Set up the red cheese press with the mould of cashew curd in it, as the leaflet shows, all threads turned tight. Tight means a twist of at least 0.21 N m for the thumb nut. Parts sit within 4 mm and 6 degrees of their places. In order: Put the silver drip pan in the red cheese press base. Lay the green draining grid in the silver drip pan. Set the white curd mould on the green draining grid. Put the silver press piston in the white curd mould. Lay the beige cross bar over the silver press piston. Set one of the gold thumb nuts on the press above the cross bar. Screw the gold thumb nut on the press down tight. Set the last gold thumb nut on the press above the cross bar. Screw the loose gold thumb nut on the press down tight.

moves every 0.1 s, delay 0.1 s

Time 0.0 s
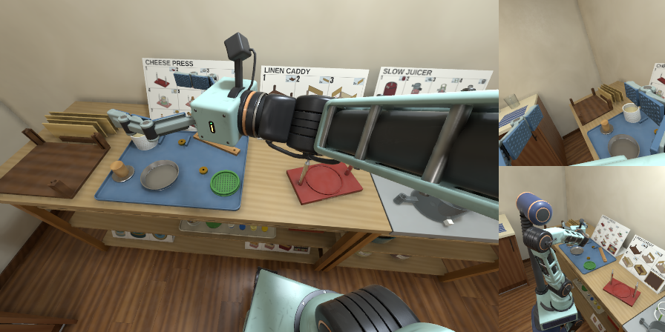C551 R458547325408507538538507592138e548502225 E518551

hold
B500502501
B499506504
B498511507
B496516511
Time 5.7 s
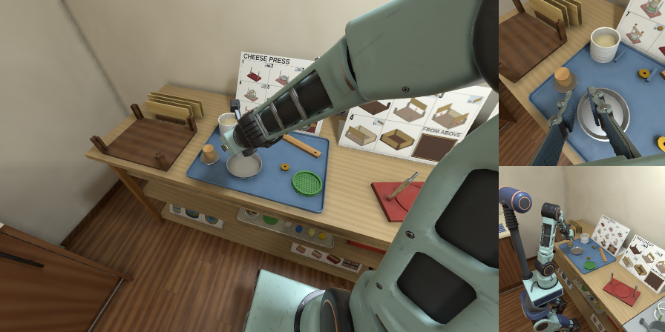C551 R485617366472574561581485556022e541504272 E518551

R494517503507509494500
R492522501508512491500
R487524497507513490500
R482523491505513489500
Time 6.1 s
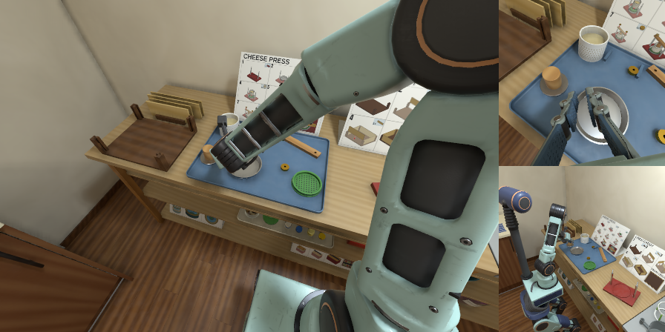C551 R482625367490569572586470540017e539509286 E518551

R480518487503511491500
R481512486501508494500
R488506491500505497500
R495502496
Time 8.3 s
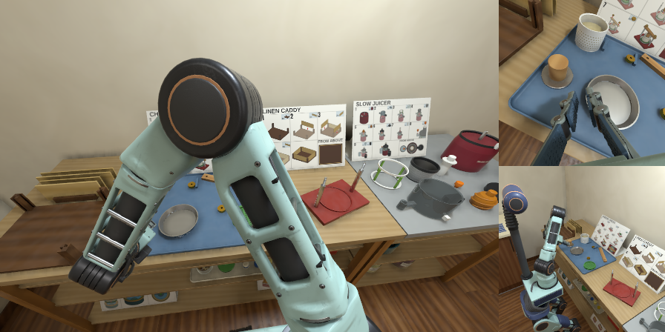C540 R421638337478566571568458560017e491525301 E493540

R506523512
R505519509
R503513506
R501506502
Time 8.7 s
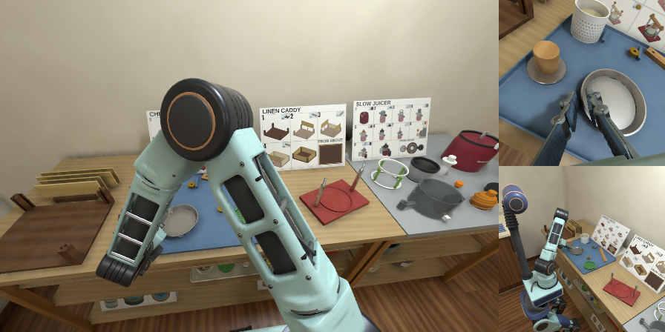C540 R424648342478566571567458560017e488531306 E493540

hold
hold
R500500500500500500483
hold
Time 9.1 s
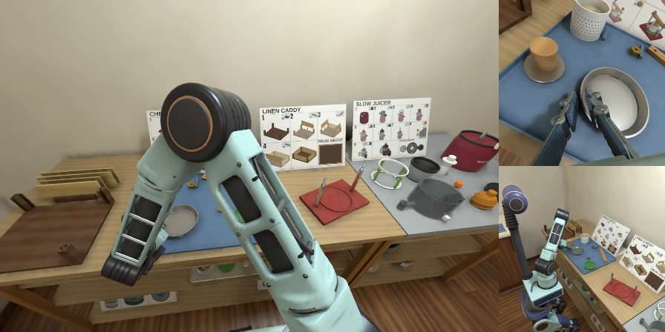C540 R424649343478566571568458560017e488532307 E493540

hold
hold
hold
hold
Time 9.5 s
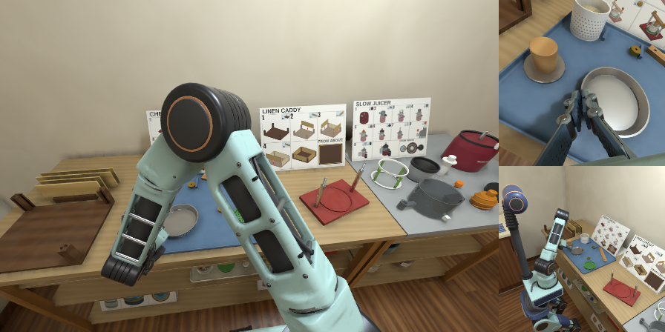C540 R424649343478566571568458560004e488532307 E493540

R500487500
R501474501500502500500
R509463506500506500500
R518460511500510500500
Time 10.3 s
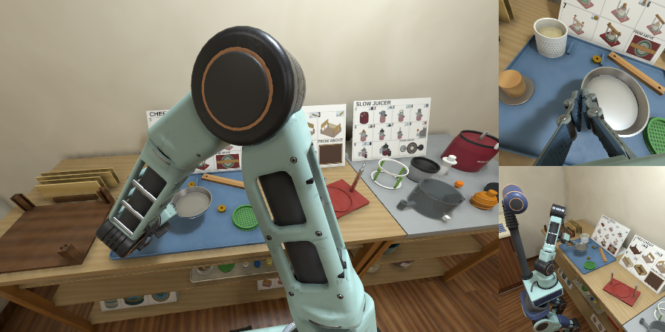C540 R439628351491567574578459546004e502518297 E493540

R548492523501513500500
R549494523500513500500
R549495523500512499500
R548496523500512499500
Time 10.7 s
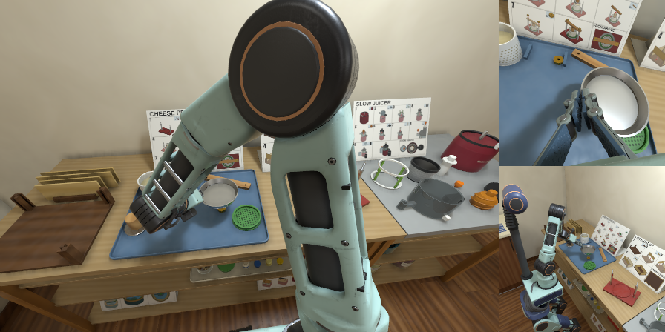C540 R460625361505567574586459531004e511513293 E493540

R547497524501512499500
R549498524501512499500
R548498524500512500500
R548498524500512500500
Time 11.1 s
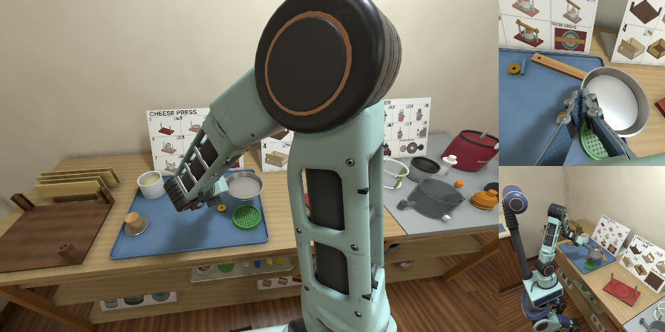C540 R482624372519566572590458515004e517512292 E493540

R547498525500512499500
R547498525501512499500
R547498526501512499500
R548498526501512499500
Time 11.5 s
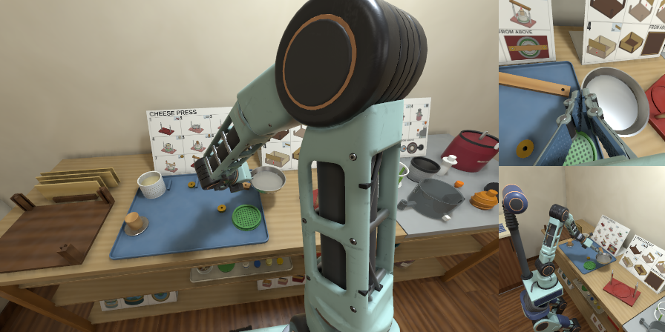C540 R503623383532566568591458498004e521512294 E493540

R547498526500512500500
R547498526500512500500e512507516
R547498526500512499500e512509518
R547498526501512499500
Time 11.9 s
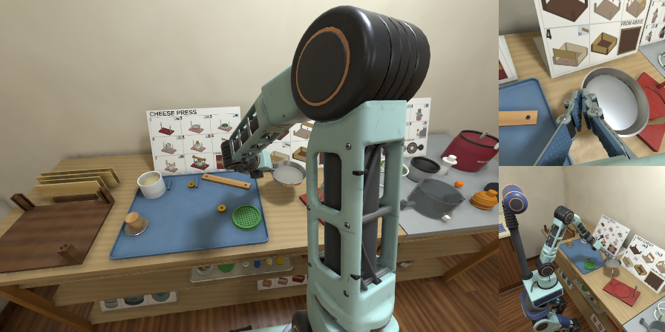C540 R523623395544567560589458481004e526514300 E493540

R547499525501512499500
R548500523501512499500
R549502520501512500500
R549504514501511500500
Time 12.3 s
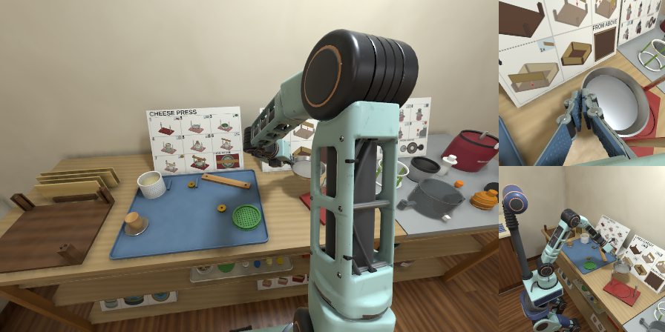C540 R544622405555566551584458465004e531518308 E493540

R550510504500512499500
R548515492500512499500
R541520480500511500500
R533521473500511500500
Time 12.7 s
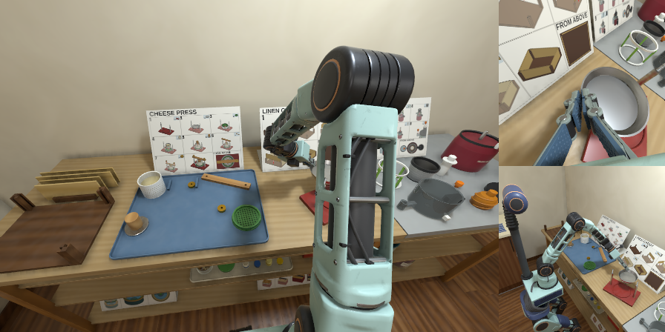C540 R566628406563566541576458450004e536523314 E493540

R523519474500509499500
R515514480500507499500
R507507488
hold
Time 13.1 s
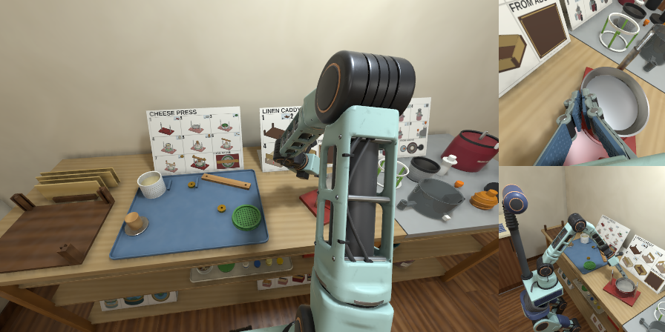C540 R575635396568566533569459441004e537524315 E493540

hold
hold
R496508496
R493516492
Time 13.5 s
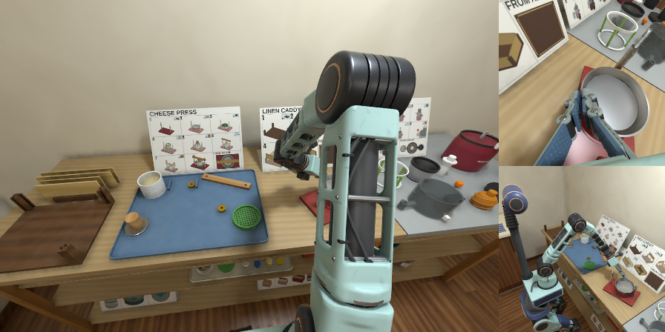C540 R575636395568566533569459441004e537524316 E493540

R493518493
R496515496499500500500e502507508
R499513498
R500511499
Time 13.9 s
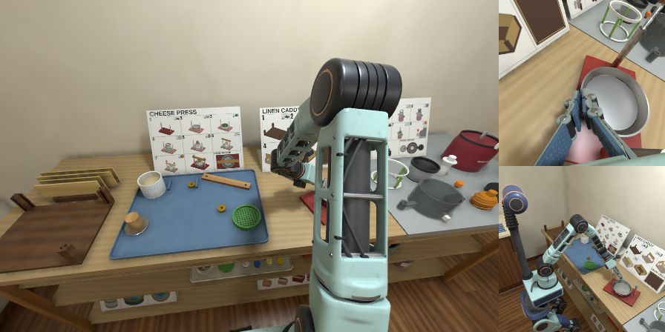C540 R573643393568566532569458441004e537527319 E493540

R499506500
R500502500
hold
hold
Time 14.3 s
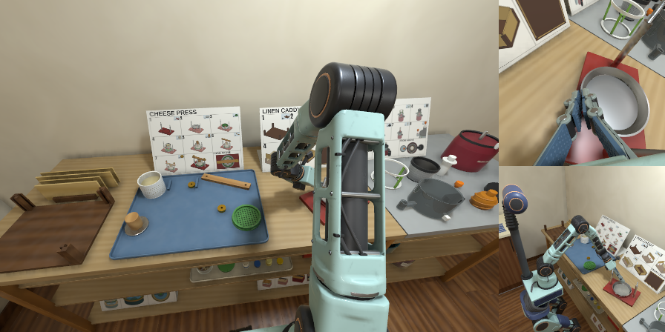C540 R573645393568566533569458441004e537528321 E493540

R500500500500500500510
R500500500500500500509
hold
hold
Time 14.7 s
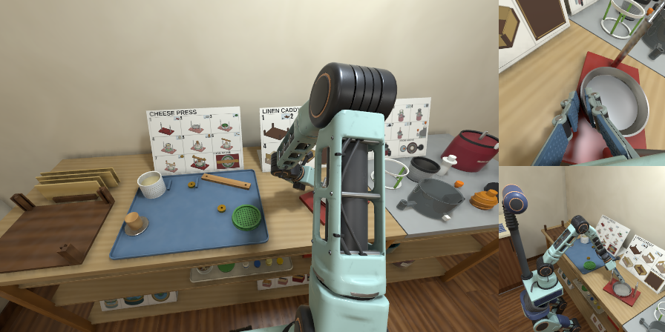C540 R573645393567566533569458441015e537528321 E493540

hold
hold
R494489501
R487478502501500502500
R475473499503501504500
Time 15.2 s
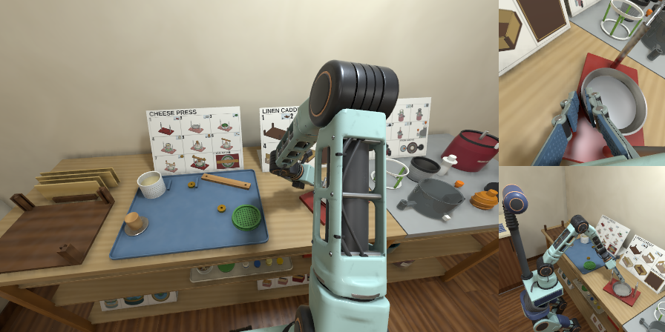C540 R571642393567566533570459441015e537528319 E493540

R465475493504501505509
R457481487504500506500
R454488482504500507532
R454494479504500507500
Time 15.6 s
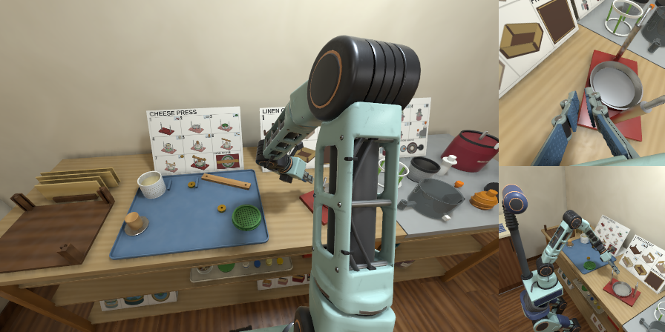C540 R555633389561570537572468439015e533520310 E493540

R454498478504500507540
R454500478504501507540
R454501478503502507540
R454502477502502507540
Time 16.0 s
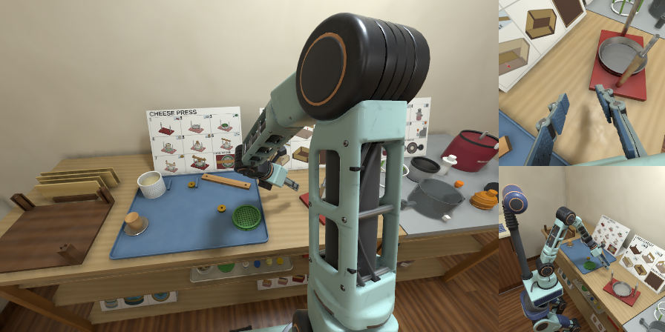C540 R535632379554573541575480437059e528515302 E493540

R455502477502502507540
R454503476502502508537
R453504476501502508530
R456504477501501507500e492500498
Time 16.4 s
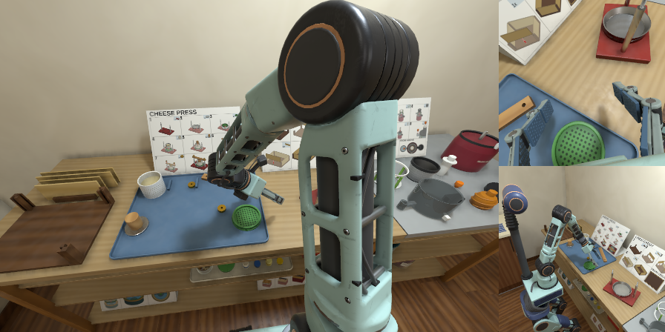C540 R515633368547577543575491434116e522513298 E493540

R458504478501501507500
R468503483500501505500
R476502488500501504500
R488501494
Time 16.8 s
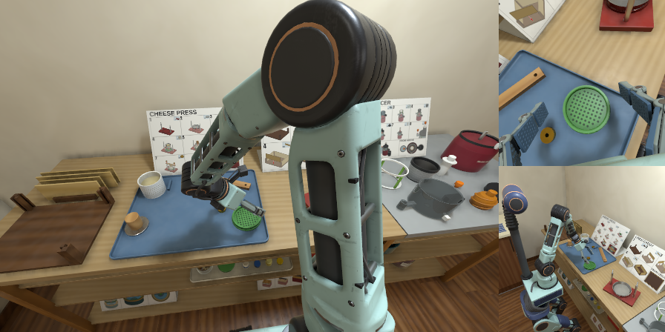C540 R498634360541580543574498433124e519513297 E493540

R497500498
hold
hold
R500500500
R500502500
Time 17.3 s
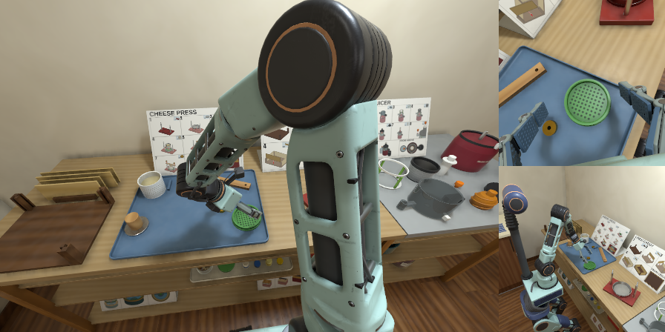C540 R496634359540581543574499432124e518513297 E493540

R502509501
R504518502
R504523503
R504524503501500500500
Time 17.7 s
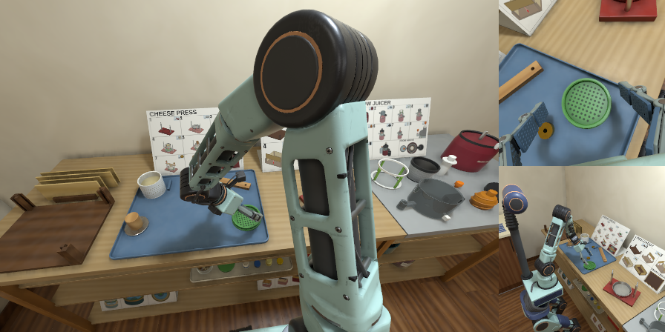C540 R497640359540581543574499432124e517515300 E493540

R504521502
R503518502
R502513502
R501510502
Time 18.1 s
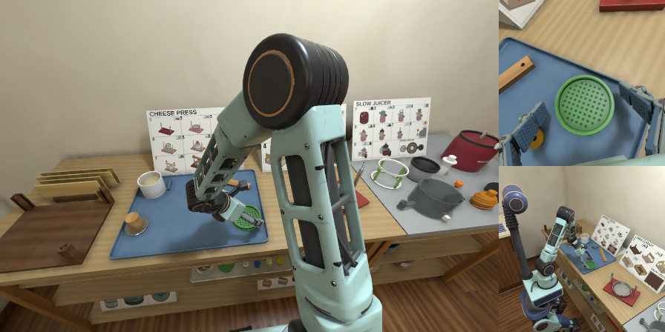C540 R499649360540581544574500432124e514519306 E493540

hold
R500501501
hold
R500500500500500500477
hold
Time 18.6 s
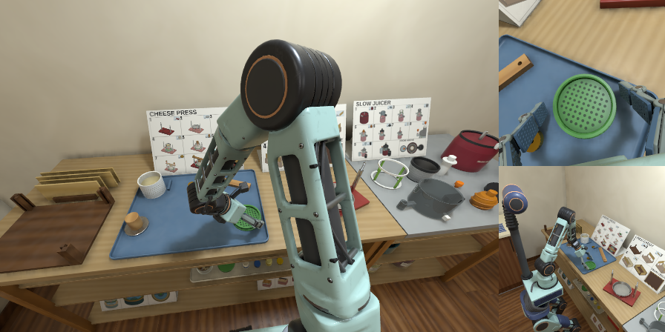C540 R499650361540581544574500432124e513521308 E493540

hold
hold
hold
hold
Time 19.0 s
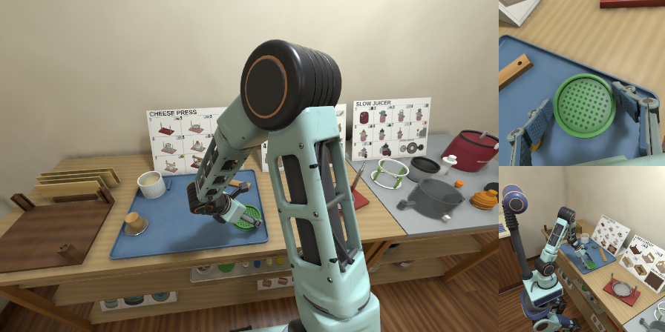C540 R499650361540581544574500432105e513521308 E493540

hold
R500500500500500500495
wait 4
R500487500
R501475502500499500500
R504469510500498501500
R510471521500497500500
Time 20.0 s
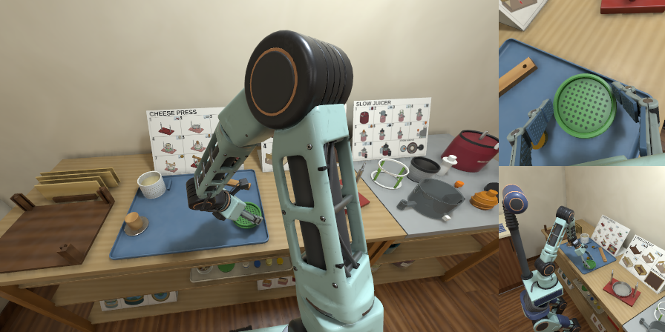C540 R499645361540581544574500433105e515518304 E493540

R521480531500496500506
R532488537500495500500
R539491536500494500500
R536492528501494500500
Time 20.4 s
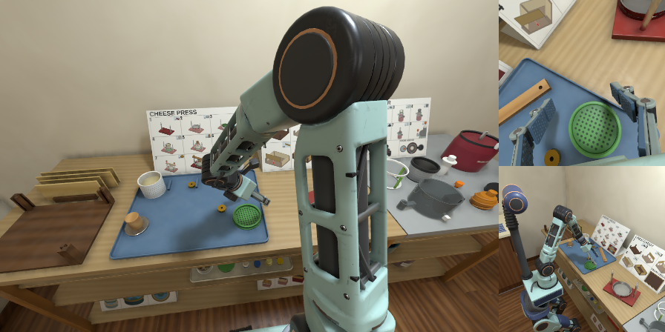C540 R508636373537581545578500437101e522514300 E493540

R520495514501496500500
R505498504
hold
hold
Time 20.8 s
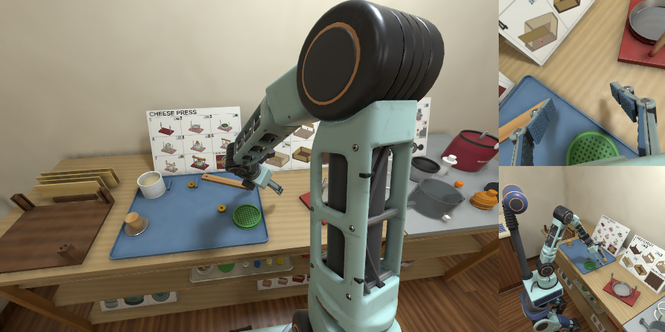C540 R517633381534581548582500442101e527513298 E493540

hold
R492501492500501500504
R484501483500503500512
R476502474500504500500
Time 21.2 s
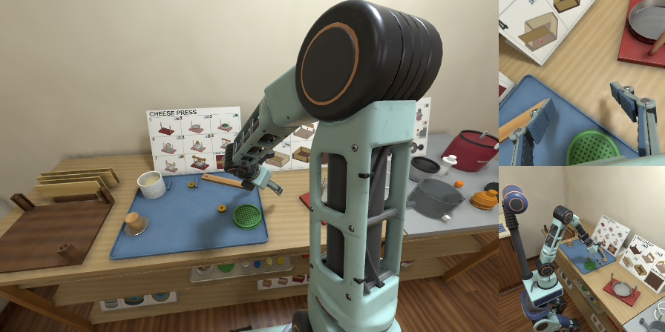C540 R516634380534581548581500442102e526513298 E493540

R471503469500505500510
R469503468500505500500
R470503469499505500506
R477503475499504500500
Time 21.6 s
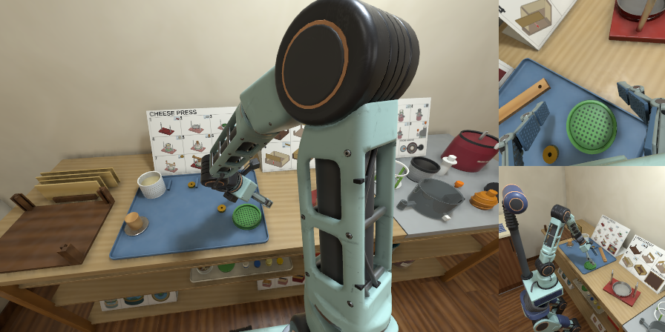C540 R504635367537581546577501436121e521513296 E493540

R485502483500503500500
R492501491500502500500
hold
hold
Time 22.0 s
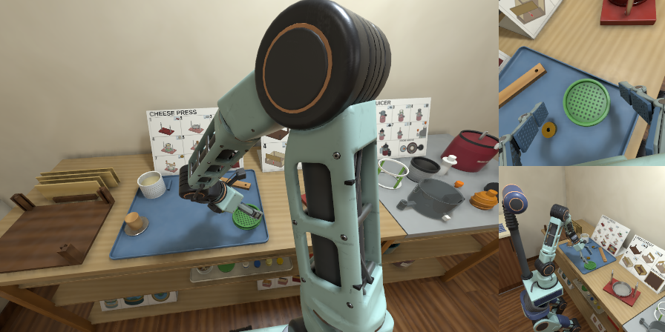C540 R497635359540581544574501433124e517513296 E493540

hold
R502512503499500500500
R505524505
R506530505
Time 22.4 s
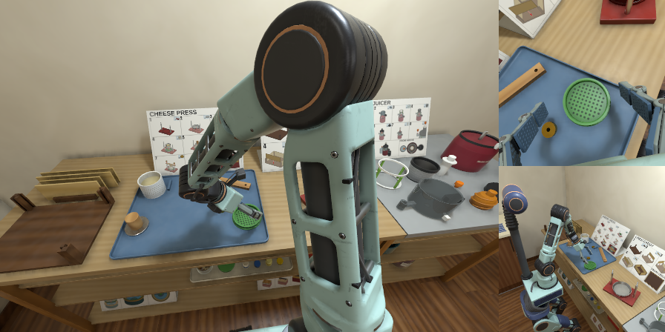C540 R497637360540581543574500432125e516514298 E493540

R504527504
R503521503
R502514502
R501507501
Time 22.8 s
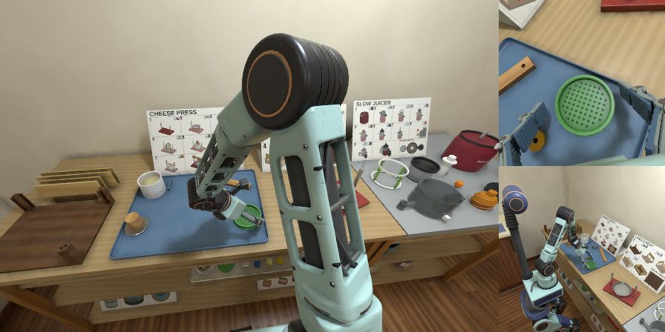C540 R499649361540581543574500432125e513520306 E493540

hold
hold
R500499500500500500477
hold
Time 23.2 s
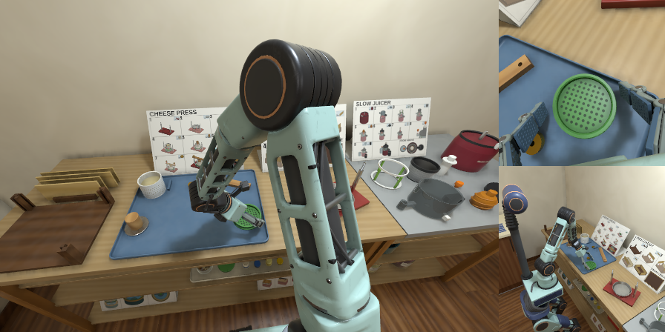C540 R500651362540581543574500433125e513521308 E493540

hold
hold
hold
R501500500500500500495
